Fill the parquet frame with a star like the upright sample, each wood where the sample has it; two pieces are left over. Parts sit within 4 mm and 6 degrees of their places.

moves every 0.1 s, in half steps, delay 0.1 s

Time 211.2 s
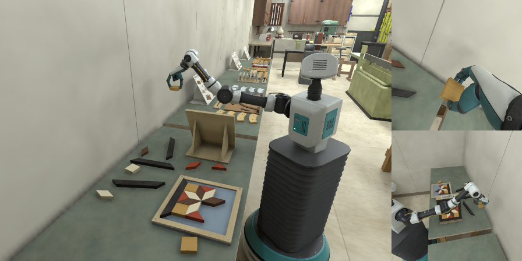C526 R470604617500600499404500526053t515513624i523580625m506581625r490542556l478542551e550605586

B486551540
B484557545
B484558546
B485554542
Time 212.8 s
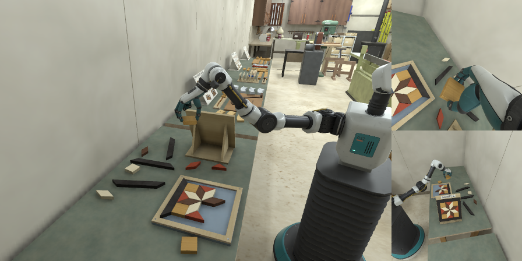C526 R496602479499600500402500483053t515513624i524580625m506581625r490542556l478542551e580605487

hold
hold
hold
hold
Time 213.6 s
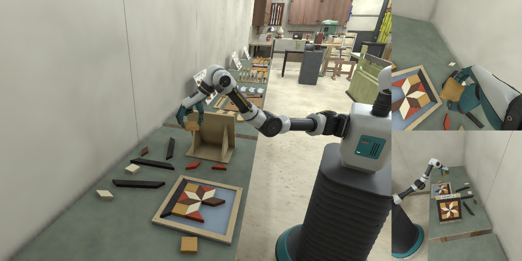C526 R498602470500600500402500479053t516513624i523580625m506580625r490543556l478542551e582605480

hold
hold
R509506496501502503500t500515498
R516518493501504503500
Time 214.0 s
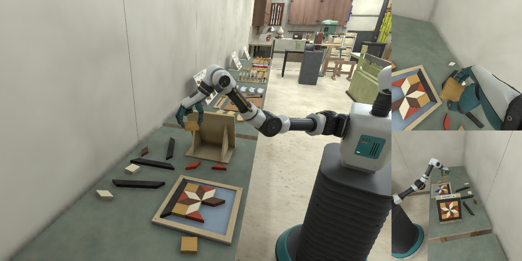C526 R498603471500600500402500479053t516513624i523580625m506580625r490543556l478542551e582605480

R522536487501508505500
R530550481500510507500
R538570471501512510500
R544582465501514510500
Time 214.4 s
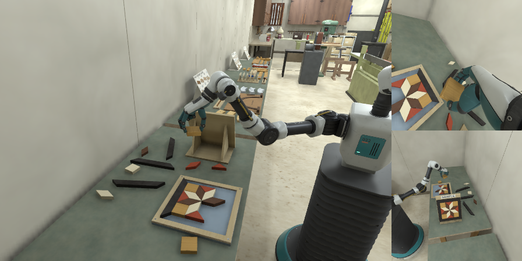C526 R501609468496600501401496484053t516513624i523580625m506580625r490543556l478542551e581619482

R547590463501516510500
R547590463501518510500
R547590467500520507500
R549592468500520507500
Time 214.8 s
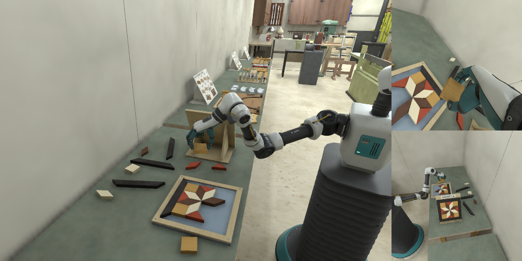C526 R509627461488599503401488494053t516513624i523580625m506580625r490543556l478542551e584641491

R550592474499522509500
R552592479498522508500
R555592486499522506500
R557592490499522506500
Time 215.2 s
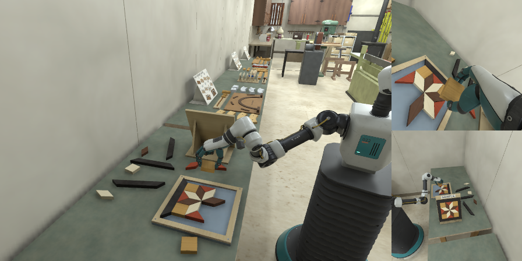C526 R517644456483599504402483507053t516513624i523580625m506580625r490543556l478542551e591657495

R560590493499522506500
R559586498500522504500
R552572503499518502500
R539552504499514502500
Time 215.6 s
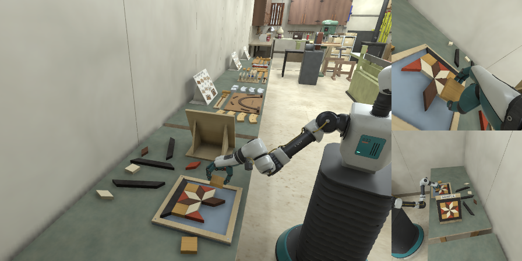C526 R529664455479598506405479524053t516513624i523580625m506580625r490543556l478542551e602671497

R525528505
R512512503
R504500500
Rt499515498i500492500
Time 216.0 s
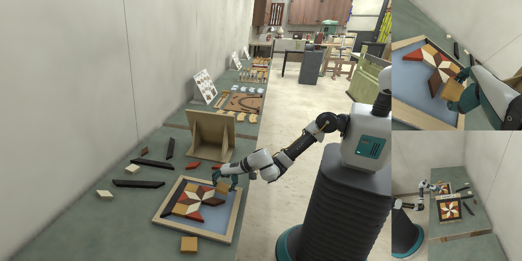C526 R534672455479598507407478530053t516513624i523580625m506580625r490543556l478542551e607676498

hold
hold
hold
hold
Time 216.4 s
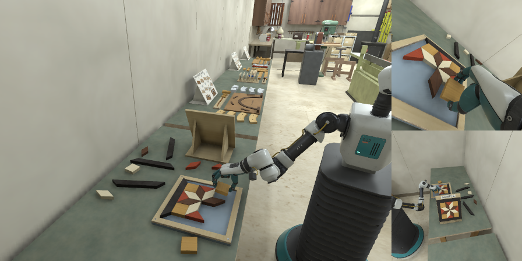C526 R534673455479598507407478530053t514513624i524580626m506581625r490543556l478542551e607676498

hold
R500494500t502515498m499492498
hold
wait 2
R503506499498504503500
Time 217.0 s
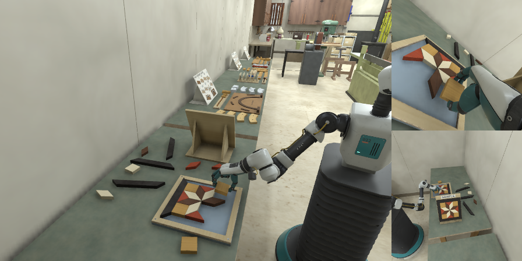C526 R534672455479598507407478530053t515512624i524580626m506580625r490543556l478542551e607676498

R503518499496506502500
R503528499496506502500
R502528501
R500524500
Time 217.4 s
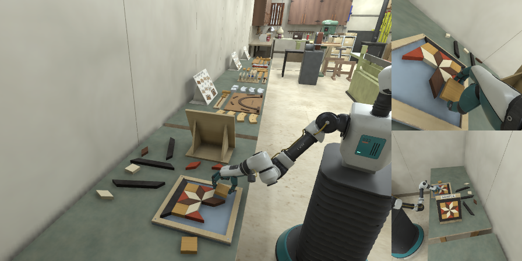C526 R534675455478597506408478532053t515512624i524580626m506580625r490543556l478542551e608677498

R497516498
R497508498
R497504498
hold
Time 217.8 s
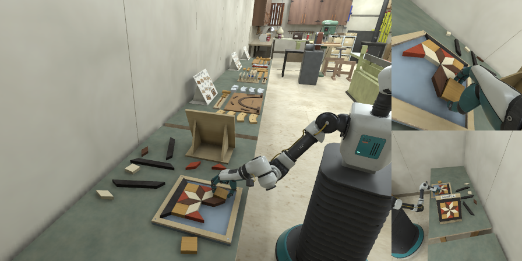C526 R533680455478597506409477533053t515512624i524580626m506580625r490543556l478542551e610679499

hold
hold
Rt501508500i500496500m500496500
Rt499500500i500499500m500499500
Rt500498500i500502500m500502500
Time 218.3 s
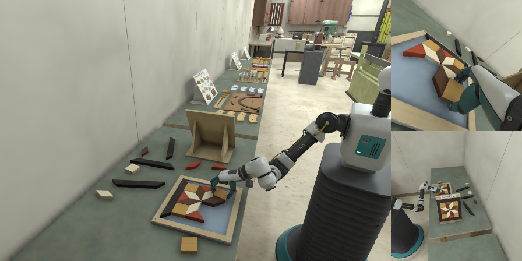C526 R533681455478597506409477533053t515512624i524580626m506580625r490543556l478542551e610679499

Rt500496500i500504500m500504500
Ri500505500m500504500
Rr500499501l500499501
Rr500498504l500500503
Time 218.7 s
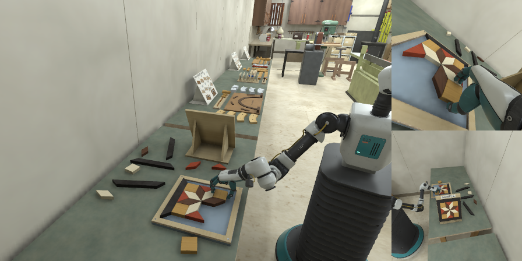C526 R533681455478597506409477533061t515508624i524584626m506584625r490543556l478542551e610679499

Rt500501500l500499504
Rt500501500r500499507l501498506
hold
R502496501r500500504l500499502
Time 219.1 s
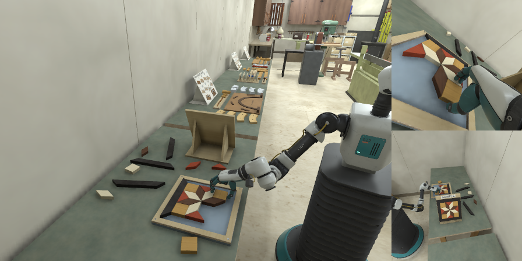C526 R533681455478597506409477533062t515508624i524585626m506585625r490541561l478541555e610679499

R499496502r500500502l500500502
R499492502
R502484501r500500501
R504476500l501499501
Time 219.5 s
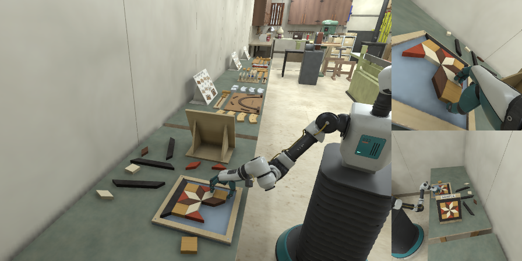C526 R532681455478597506409477533062t515508624i524585626m506585625r490541565l478540559e610678499

R504472500
R496466502
R483458506501498498500
R461458514499496497500
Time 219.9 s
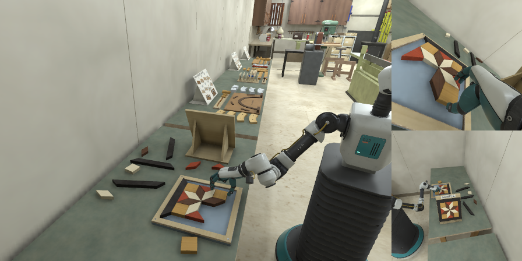C526 R532676455478597506409477533062t515508624i524585626m506585625r490541566l479539560e608677498

R437468523499494495500
R429484526499494495500
R438494522498494496500
R459500515
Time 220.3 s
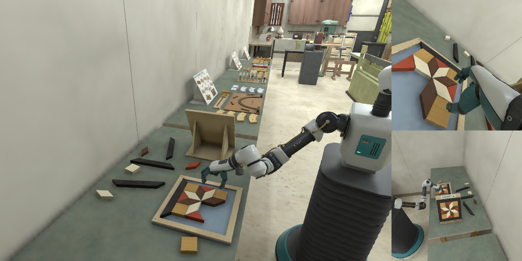C526 R521670458481598505407481530062t515508624i524585626m506585625r490541566l479539560e600669501

R482498508500498500500
R495498504
hold
hold
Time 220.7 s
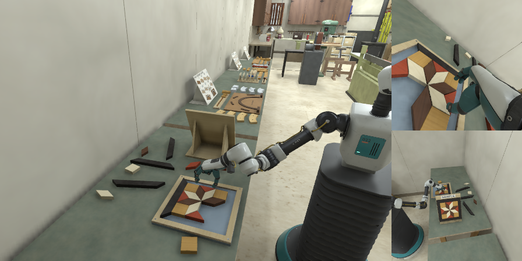C526 R515671460482598504406482529062t515508624i524585626m506585625r490541566l479539560e597666503

R503496499
hold
B503499498
B508497494
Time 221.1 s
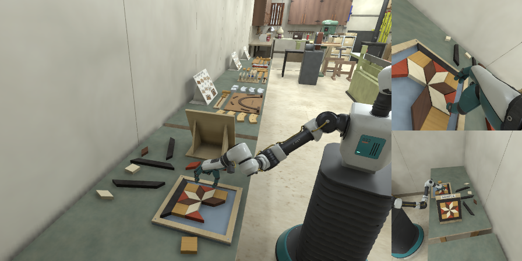C526 R515671460482598504406482529062t515508624i524585626m506585625r490541566l479539560e597666502

B515495489
B521493484
B526491480
B531489476
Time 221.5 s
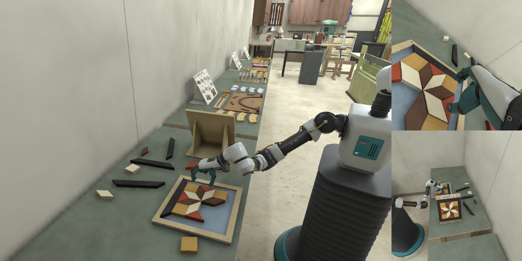C526 R511671462482598504407481531062t515508624i524585626m506585625r490541566l479539560e593666502

B536488472
B540486469
B544484466
B547483464
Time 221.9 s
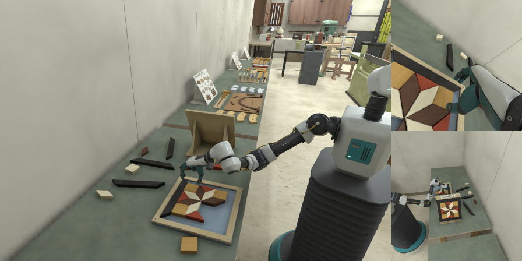C526 R496671468482598506410481539062t515508624i524585626m506585625r490541566l479539560e582666501

B549483462
B550482461
B551482461
B551481461
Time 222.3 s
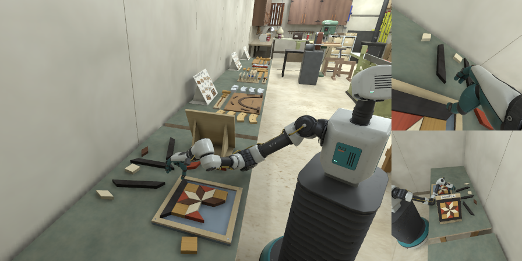C526 R480671477483598508414482547062t515508624i524585626m506585625r490541566l479539560e567666502

B549482462
B548482462
B547483464
B544485467
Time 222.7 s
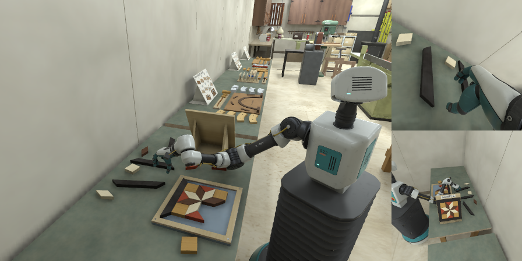C526 R460671491484598510421482558062t515508624i524585626m506585625r490541566l479539560e551666504

B540486469
B535488473
B530490477
B525491480
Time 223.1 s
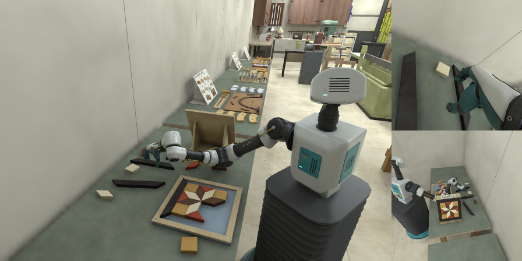C526 R446671502485598511426482565062t515508624i524585626m506585625r490541566l479539560e539666507

B520493484
B514495489
B508498494
hold
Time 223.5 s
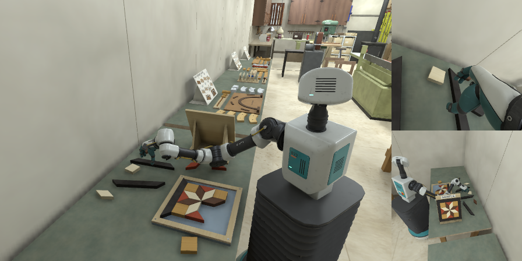C526 R440671509486598512429482568062t515508624i524585626m506585625r490541566l479539560e533666509

hold
hold
hold
hold
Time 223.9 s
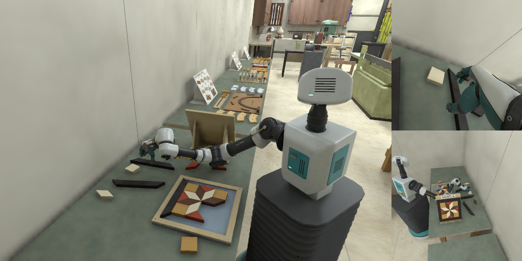C526 R440671509486598512430481569062t515508624i524585626m506585625r490541566l479539560e532666509

R498490508
R493482519498498499500
R482480538497496498500
R474482556496494495500
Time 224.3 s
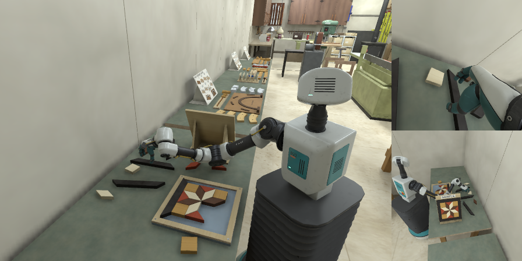C526 R439670511486598512430482569062t515508624i524585626m506585625r490541566l479539560e532665510

R465486579497492494500
R460490595495488492500
R463496606493486491500
R470498610492486493500
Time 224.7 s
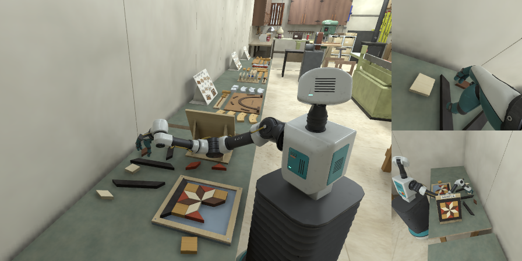C526 R432668525490599508425487565062t515508624i524585626m506585625r490541566l479539560e529656518

R479502611493488491500
R486506610493486491500
R497508591495488492500
R505508570497490494500
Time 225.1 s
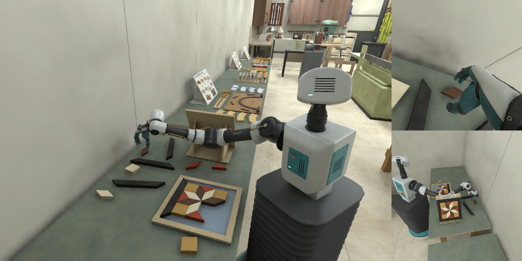C526 R427670547497600502419496558062t515508624i524585626m506585625r490541566l479539560e526646523

R507504539
R506500517
hold
R504496500500500500500
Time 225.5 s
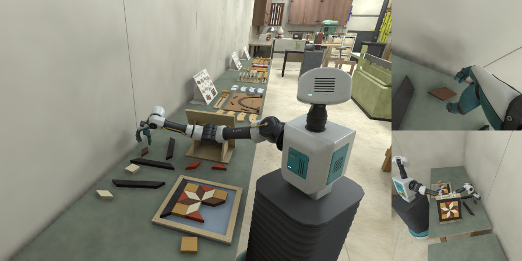C526 R427671556500600500416500554062t515508624i524585626m506585625r490541566l479539560e524642524

hold
hold
hold
hold
hold
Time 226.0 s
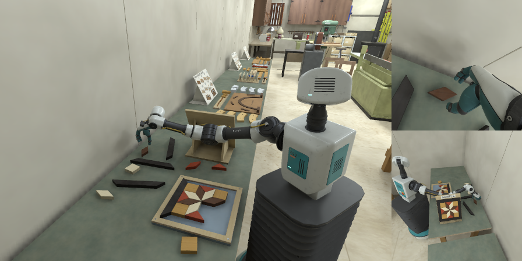C526 R427671557500600500416500554062t515508624i524585626m506585625r490541566l479539560e524642523

R506496497
hold
hold
hold
R506524497t500505500i500496500m501495500
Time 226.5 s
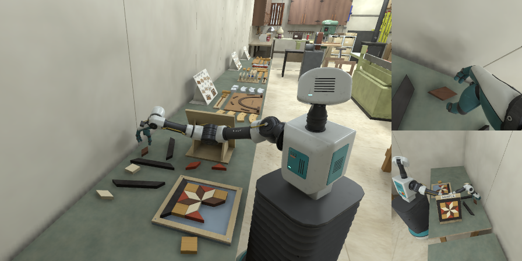C526 R427671556500600500416500554062t515508624i524585626m506585625r490541566l479539560e525642524

R506554494
R506566494t500505500i500496500m500496500
R504554498t500502500i500499500m500499500
R503530499t500506499i499497499m500497499r500500499l500500499
